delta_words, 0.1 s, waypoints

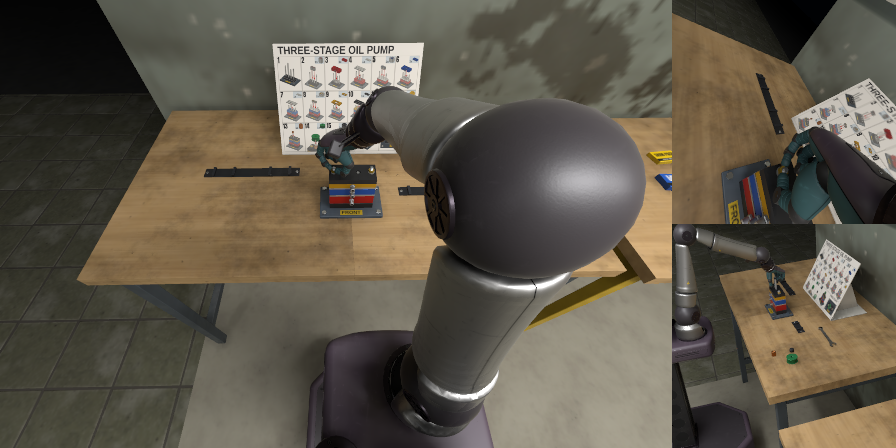R -4 475 491, 0 100 0, -72 0 69, 2, tips 17 35 107, 20 58 108, 7 45 69, -10 42 62, -22 40 56. Camera 594, 0 82 57, 100 0 0

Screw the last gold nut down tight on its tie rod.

R near 1 tipaway 0 open 1t502498499i498502499m500500499r500500499l500500500
